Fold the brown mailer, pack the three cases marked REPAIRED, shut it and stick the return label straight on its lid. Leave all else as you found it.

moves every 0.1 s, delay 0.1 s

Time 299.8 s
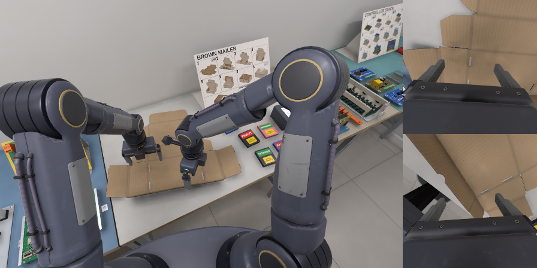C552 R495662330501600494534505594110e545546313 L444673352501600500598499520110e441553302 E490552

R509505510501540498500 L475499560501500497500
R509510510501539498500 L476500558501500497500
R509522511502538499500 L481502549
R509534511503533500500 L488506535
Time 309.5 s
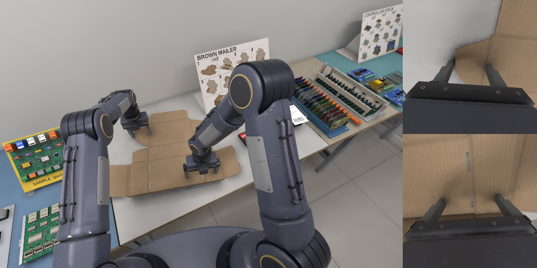C552 R502685340500600500598500519110e529555320 L430685392504600501598496520071e434590323 E490552

L503509500500500503497
L502511499
L501512499499500501497
hold
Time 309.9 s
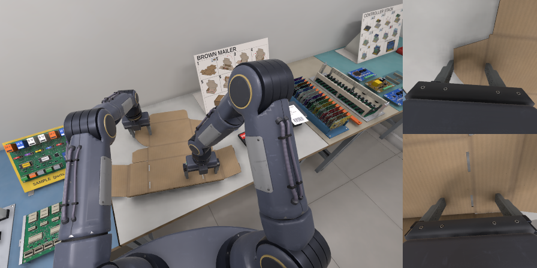C552 R502685341500600500598500519110e529556320 L430685393502600501598498520067e436590324 E490552

hold
hold
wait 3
L501511499499500503500
L501510500498500506500
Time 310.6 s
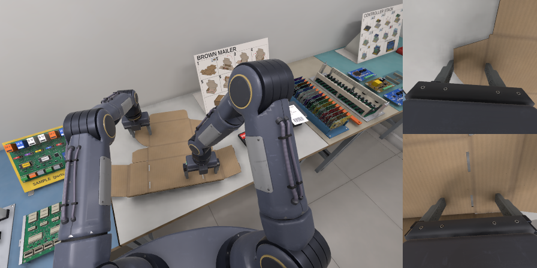C552 R502685341500600500598500519110e529556320 L430685393502600501598498520067e435590324 E490552

L501509500498500508500
L502508500498500511500
L502506500497500514500
L502505500497500518500
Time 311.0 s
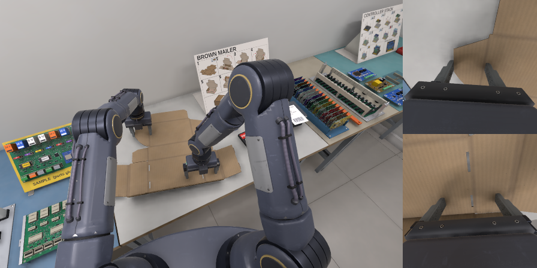C552 R502685341500600500598500519110e529556320 L430684393491600499598509520067e440590324 E490552

L503504500498501521500
L504503500499501522497
L504504500499501521500
L505504500499502521497
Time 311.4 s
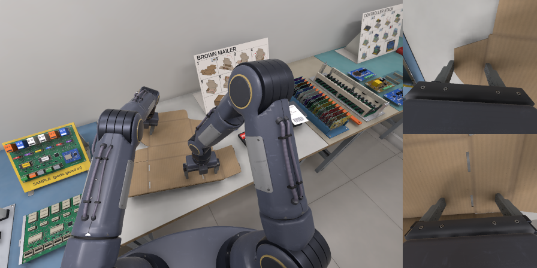C552 R502685341500600500598500519110e528556320 L431681393464593497591536519066e453591325 E490552

L506504500499502522500
L506505501499503522497
L506505501499503520517
L504506500499502512500
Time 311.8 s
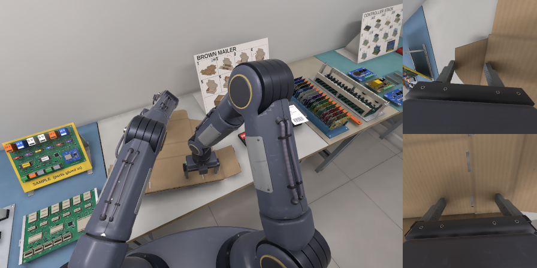C552 R502685341500600500598500519110e528556320 L433679393436577497576563516063e466599325 E490552

L502506500
L501504500
L502503500
L500499499500500493500
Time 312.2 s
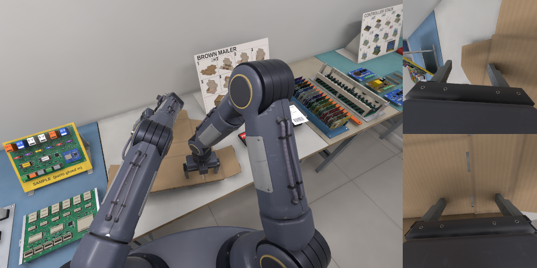C552 R502685340500600500598500519110e529556320 L432677393431572497571569515078e470602325 E490552

L498496498501499489500
L498496499501499492500
hold
hold
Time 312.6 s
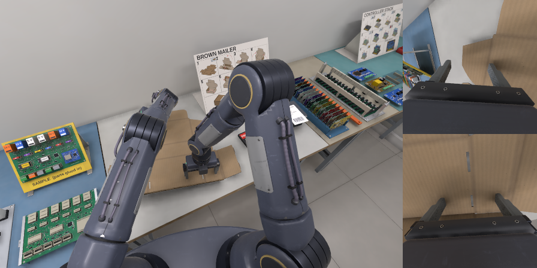C552 R502685340500600500598500520110e529555320 L431675392438579497577561516081e467595324 E490552

L500500499
hold
hold
L497506499500499487500
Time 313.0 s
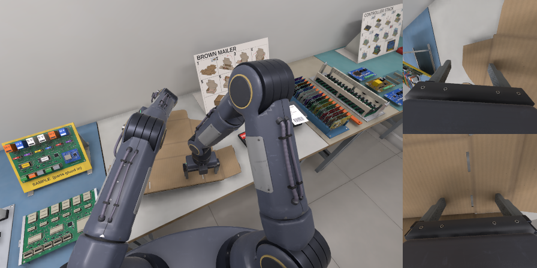C552 R502685340500600500598500519110e529555320 L431675392439579497578561516081e467595324 E490552

L494511498501498474500
L492512498501497470500
L496513499501498470500
L501513500503499471500
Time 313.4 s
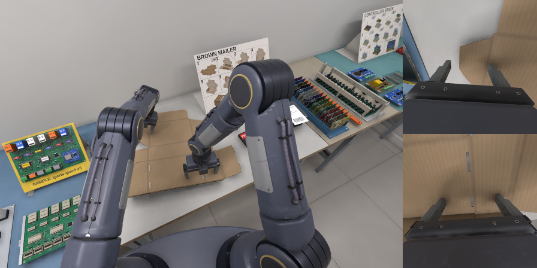C552 R502685340500600500598500519110e529555320 L429680391470595496593530519081e454589324 E490552

L506510501504500474500
L509503501502500485500
L509497501500500494500
L509491498497500498500
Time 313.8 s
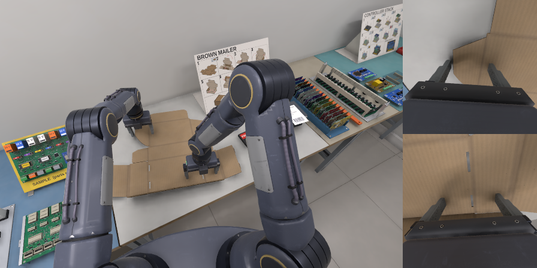C552 R502685340500600500598500519110e529555320 L432683392500600500598500520081e438588323 E490552

L508488494494500499500
L510486491492500499500
L514486491490500498460
L518486491490500498460
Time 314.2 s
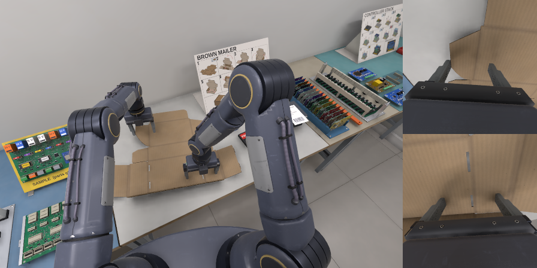C552 R502685340500600500598500519110e529555320 L435677390502600491598500520082e439588323 E490552

L519489490490500498460
L515495490490500498500
L509503491491499497500
L505514492493499497460
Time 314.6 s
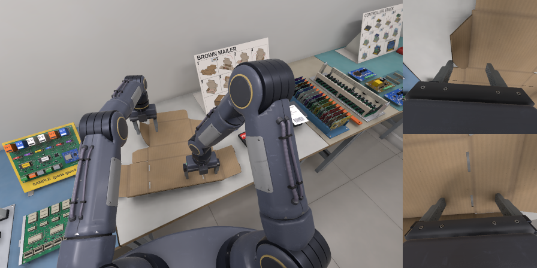C552 R502685340500600500598500519110e529555320 L441673386503597477598501520064e442593325 E490552

L501521494495500498460
L498517496498500498460
L496508498500500498460
L496504498500500499460
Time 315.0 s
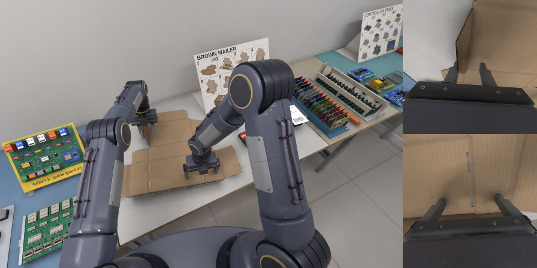C552 R502685340500600500598500519110e529555320 L441679384506596472598500520041e441601326 E490552

L497503499500500499466
L498501499
hold
hold
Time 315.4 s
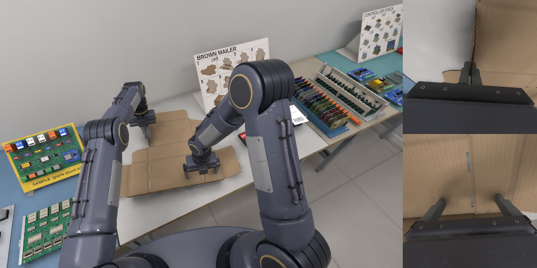C552 R502685340500600500598500520110e529555320 L440680384508596472598498520002e440601326 E490552

L496497498506501484500
L494493497512502468500
L493489496514502464500
L495487496513503468500
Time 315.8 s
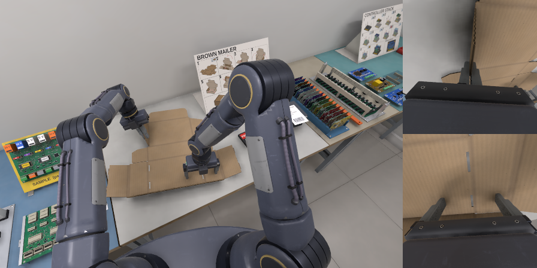C552 R502685340500600500598500520110e529555320 L438678383537591483592466517002e429595323 E490552

L497485494513503473500
L498482492514504477500
L500479489514504483500e473487482
L502477486514504488500
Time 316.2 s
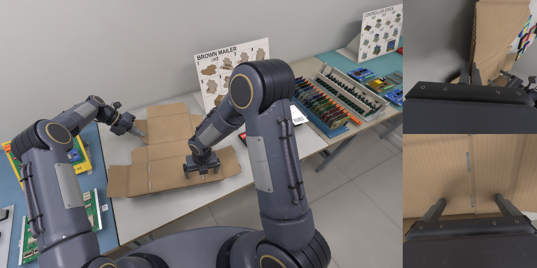C552 R502685340500600500598500520110e529555319 L437673381568573499573432501002e409593314 E490552

L503476482515504492500
L505476479517504495500
L506477475518504497500
L508479471520504500500
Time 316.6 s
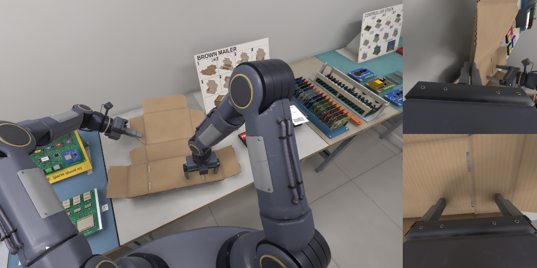C552 R502685340500600500598500521110e529555320 L437664374574566516567429479002e399582303 E490552

L509483469520502502500
L510487466519501504500
L510492464519501504500
L511497462520501505500
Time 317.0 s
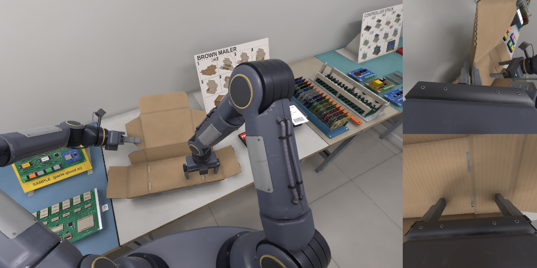C552 R502685340500600500598500521110e529556320 L440657362570561537572445457002e391570285 E490552

L510504464518500504500
L510509465517500504500
L509514469515499504500
L508517473514498504500
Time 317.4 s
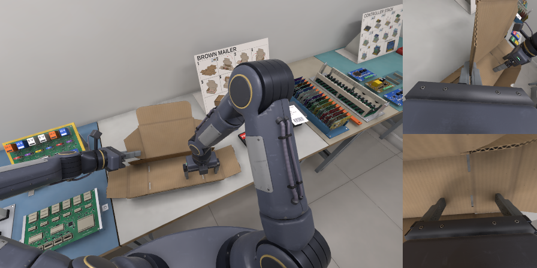C552 R502685340500600500598500521110e529556320 L443658348564552556576467444002e378574266 E490552

L507517480512499503500
L505516485510500502500
L504515490508500501500
L504512494507501501500
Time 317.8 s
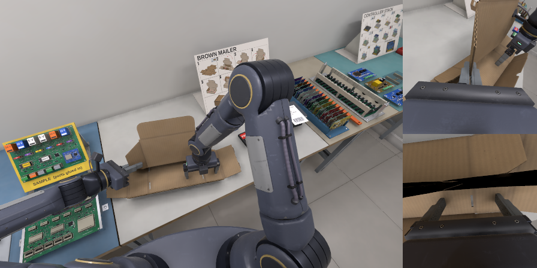C552 R502685340500600500598500521110e529556321 L445663340561543566578482440002e367596249 E490552

L501503502509509500500
L499493510512520501500
L497488518515531504500
L497488522515539508500
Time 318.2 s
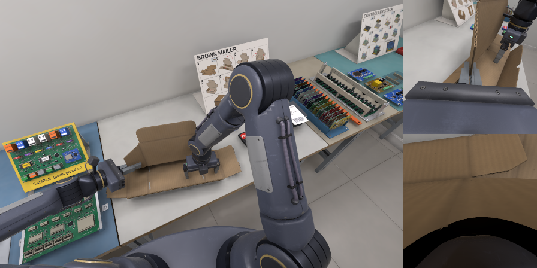C552 R502685340500600500598500521110e529556320 L444661341574533559563496423002e366602247 E490552

L498491523511545511500
L499494523506547514500
L501496521502546514500
L501497519499541513500
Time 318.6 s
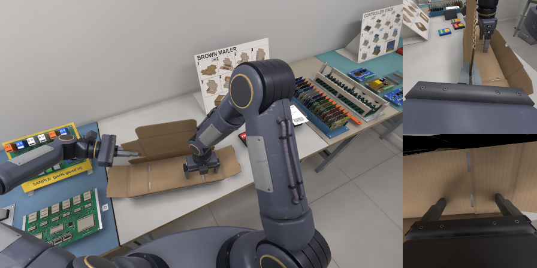C552 R502685340500600500598500520110e529555320 L441657350592538507502513401003e373596275 E490552

R501514499 L500498516493516508500
L499500512487484503533
L497502512480466501500
L497502516473463502500
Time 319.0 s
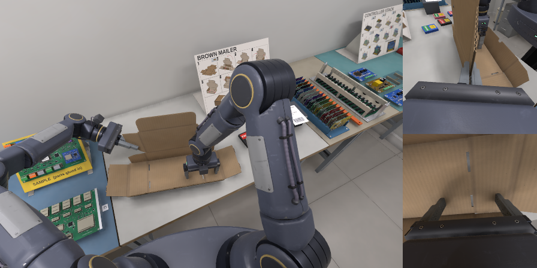C552 R503685340499600500598501519110e530555320 L441656356591541494493500400002e382598291 E490552

L497504520470469503500
L498505520472477504500
L499506519476484505500
L497506515480488505500
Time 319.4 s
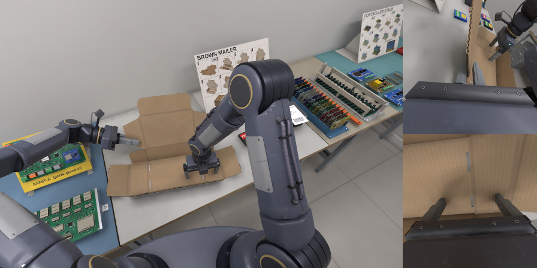C552 R502685340500600500598500519110e529556320 L439658364588545514534460415019e381592288 E490552

L486499509487490504500
L473489503495493503500
L465485500499494502500
L464485500500494501500
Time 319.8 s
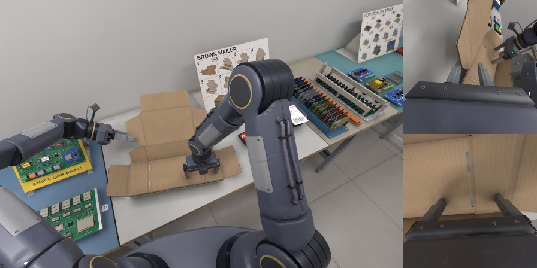C552 R502685340500600500598500519110e529556320 L430656367584552518547449428035e384588290 E490552

L477490500500497501500
L492496500
L500499500
L501500500500500500500
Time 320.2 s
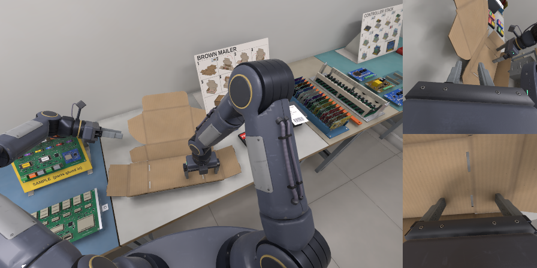C552 R502685340500600500598500519110e529556320 L422653367582552521550449430035e383585286 E490552

hold
hold
L502500500
L503500500
L503499500
